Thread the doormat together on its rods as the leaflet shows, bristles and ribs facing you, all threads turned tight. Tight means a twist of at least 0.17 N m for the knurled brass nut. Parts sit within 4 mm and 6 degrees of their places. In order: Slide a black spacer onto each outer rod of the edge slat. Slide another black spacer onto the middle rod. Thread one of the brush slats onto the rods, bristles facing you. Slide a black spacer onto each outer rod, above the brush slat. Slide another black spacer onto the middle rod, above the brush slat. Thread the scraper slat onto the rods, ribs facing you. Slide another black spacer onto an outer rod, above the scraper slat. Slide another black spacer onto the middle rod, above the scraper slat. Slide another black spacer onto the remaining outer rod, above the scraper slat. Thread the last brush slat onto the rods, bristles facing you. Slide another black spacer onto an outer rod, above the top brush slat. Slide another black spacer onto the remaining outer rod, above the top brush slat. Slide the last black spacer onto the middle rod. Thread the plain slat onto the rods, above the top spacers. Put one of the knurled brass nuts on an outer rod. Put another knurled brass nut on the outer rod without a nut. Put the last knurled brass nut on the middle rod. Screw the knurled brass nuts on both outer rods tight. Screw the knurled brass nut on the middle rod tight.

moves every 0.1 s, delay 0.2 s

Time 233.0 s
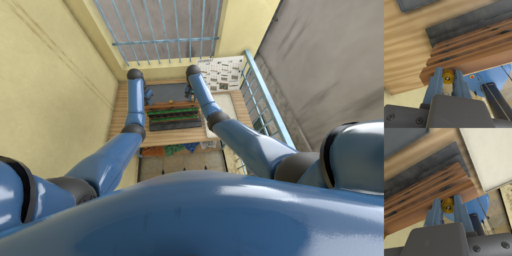C564 R500680391500600499592500461021e528622316 L426679383500600500581500442020e436627304

R500499500500555499500 L500499498499555500500
R500499500500554499500 L500499498500555500500
R499499500500554500500 L500499498500555500500
R499499500501555500500 L500499498499555500500
R499499500501555500500 L500499498499555500500
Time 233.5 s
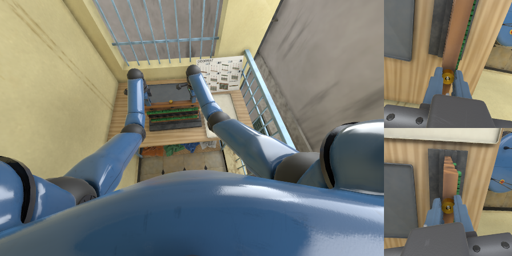C564 R500680391500600499513499401021e528622316 L426679383500600500491500400020e436628304

R499499500500554500500 L500499498500555500500
R499499500500554500500 L500499499500556500500
R499499500500542500500 L500499499500543500500
R499499500501520500500 L500499499500521500500
R500499500501505500500
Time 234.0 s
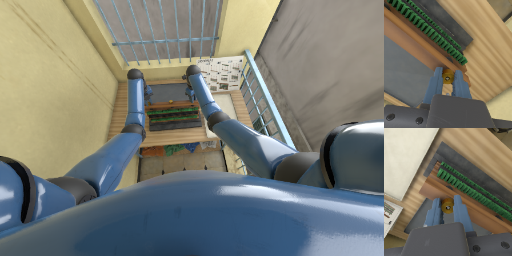C564 R500680391500600499423499436021e528622316 L426679383500600500410500456020e436628304

hold
hold
R499499500500500500510 L500499499500500500511
hold
hold
hold
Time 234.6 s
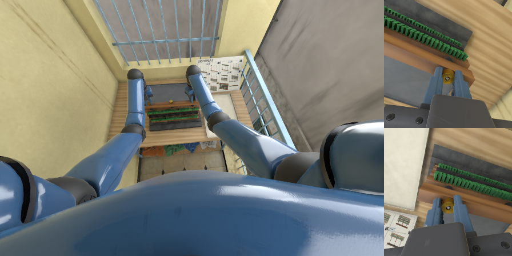C564 R500680391500600500417500445021e528622316 L426679383500600500406500465020e436628304

L500499499
hold
R501500500500487500500 L500500500500488500500
R501500500500465500500 L500500500500465500500
R500499500500451500500 L500499500500450500500
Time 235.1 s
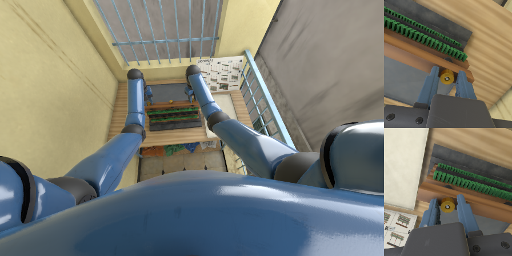C563 R500679391500600500418500443031e528622316 L426679383500600500407500463031e436628304

R500499499500446500500 L500499500500446500500
R500499499500445500500 L500499499500446500500
R500500499500446500500 L500500499500446500500
R500500500500446500500 L500500500500445500500
R500500500500445500500 L500500500500445500500
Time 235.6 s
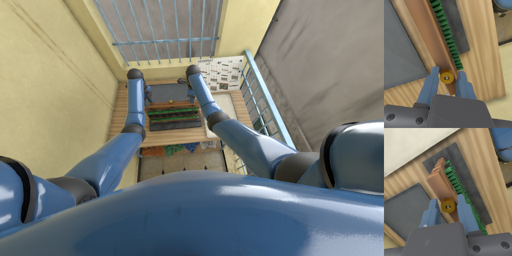C563 R500679391500600500499500400031e528622316 L426678383500600500475500403031e436628304

R500499500500445500500 L500499500500446500500
R500499500500446500500 L500500499500446500500
R500500499500446500500 L500500500500445500500
R500500499500445500500 L500500500500445500500
R500500500500445500500 L500499500500446500500
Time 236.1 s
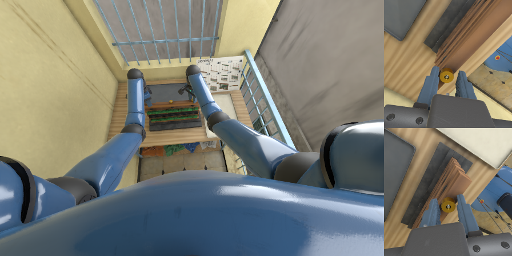C564 R500679391500600500585500448031e528622316 L426679383500600500571500430031e436628304

R500499500500446500500 L500499499500446499500
R501499500500446500500 L500499499500445500500
R501500500500445500500 L500500500500445500500
R500500500500445500500 L501500500500446500500
R500499500500446500500 L500500500500446500500
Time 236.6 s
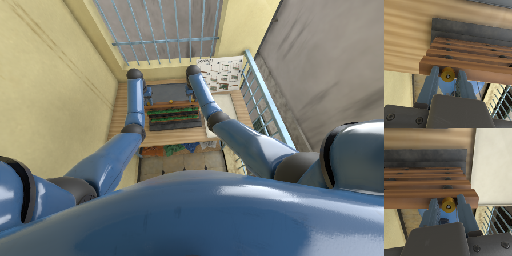C563 R500679391500600500588500547031e528622316 L426678383500600500597500526031e436627304

R500499499500446500500 L500499500500446500500
R500500499500446500500 L500499499500446500500
R500500499500446500500 L500499499501445500500
R500499500501445500500 L500500500500445500500
R500499500501445500500 L500500500500445500500
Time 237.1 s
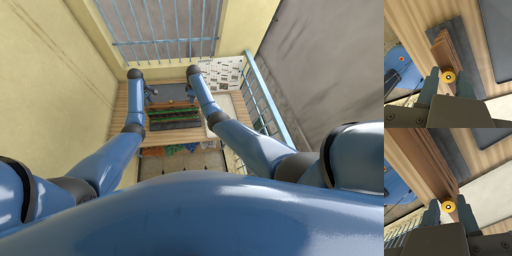C563 R500680391500600500504500600031e528622316 L426678383500600500527500596031e436628304

R500500500500446500500 L500499500500446500500
R500500500500446500500 L501500499500446500500
R500499500500445500500 L500500500500445500500
R500500499500445500500 L500500500500446500500
R500500500500445500500 L500499500500446500500
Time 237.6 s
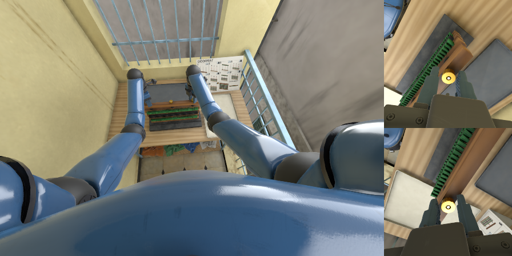C563 R500679391500600500416500554031e528622316 L426679383500600500430500572031e436627304

R500500500501458500500 L500499499500458500500
R500499500501480500500 L500500499500480500500
L500500499500495500500
hold
R500499500500501500483 L500499500500500500483
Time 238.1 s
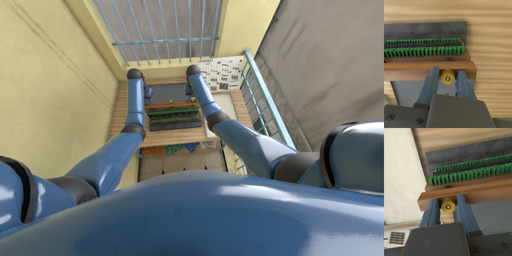C563 R500679391500600500401500487031e528623316 L426679383500600500401500510031e436628304

hold
L500500500
R500500499
hold
hold
R500500499500512500500 L501499500500513500500
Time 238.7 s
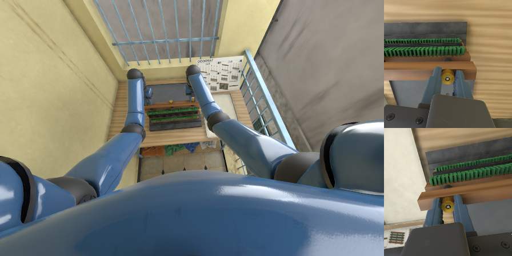C563 R500679391500600500401500488021e528623316 L426679383500600500401500510021e436627304

R500500499500534500500 L501499500500535500500
R500500500500549500500 L501499500500550500500
R500500500500554500500 L501499500501554500500
R500500500500555500500 L501499500500555500500
R500500500500555500500 L502499499500555500500
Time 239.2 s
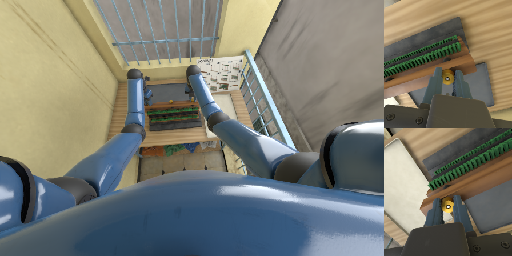C563 R501679391500600500409500541020e528623316 L426679383500600500420500561021e436628304

R500500500500555500500 L502499499500555500500
R500500500500554500500 L502499499500555500500
R500500500500554501500 L502499499499556500500
R500500500501555501500 L502499499499556500500
R500500500500555500500 L502499498499555499500
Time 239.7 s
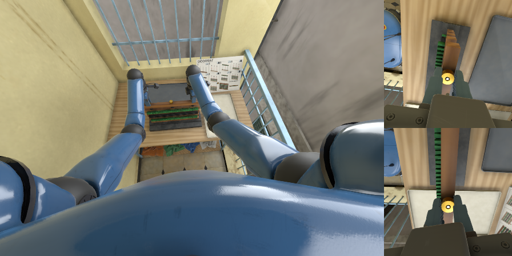C563 R501679391501600500489500599020e528622316 L426679383499600501512499599021e436628304

R500500501500555500500 L502499498499555499500
R500500501501555500500 L502499498499555500500
R500499501501554500500 L502499498499555500500
R500499501500554500500 L502499498499555500500
R500499501500555500500 L501499498499555500500
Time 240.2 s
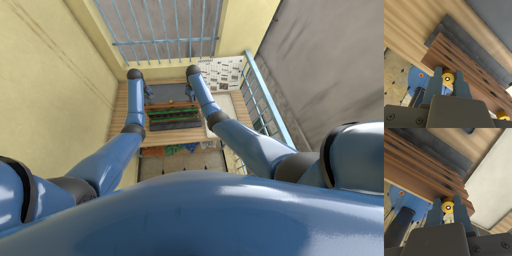C564 R501679391500600500580500560020e528622316 L426679383500600501591500540021e436628304

R500499501501555500500 L501499497499555500500
R500499500501554500500 L500499497499555500500
R500499500501555499500 L500499497499555500500
R500499501500555499500 L500499498499555500500
R500499501500554500500 L499499498500555500500
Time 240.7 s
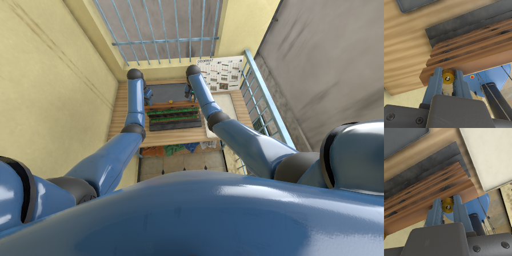C564 R500679390500600500592500461020e528623315 L426679383500600500581500441021e436627304

R500499500500554500500 L499499498500555500500
R500499500500555500500 L499499498500555500500
R499499500500555500500 L499499498500555501500
R499499500500554499500 L499499498500555501500
R499499500500554499500 L499499499500555500500
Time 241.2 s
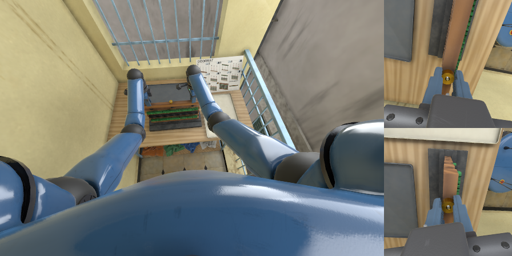C564 R500680391499600499513500401020e528622316 L426679383501600500491500400021e436628304

R499499500501555500500 L499499499500555500500
R499499500501555500500 L499499499500555500500
R499499500501542500500 L499499499500542500500
R499499500500520500500 L499499499500520500500
hold
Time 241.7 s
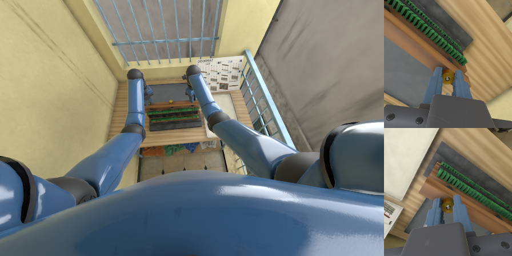C564 R500680391500600500428500431020e528623316 L426679383500600500414500449021e436628304

hold
R500499500500500500511 L500499499500500500510
hold
hold
hold
L500499500
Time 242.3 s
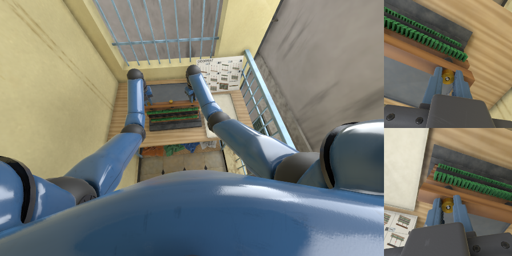C564 R500680391500600500416499445020e528622316 L426679383500600500406500465026e436628304

hold
R500500500500496500500 L500499500500496500500
R500500500500476500500 L500500500500477500500
R500499499501456500500 L500500499500456500500
R500499499501448500500 L500500499500447500500
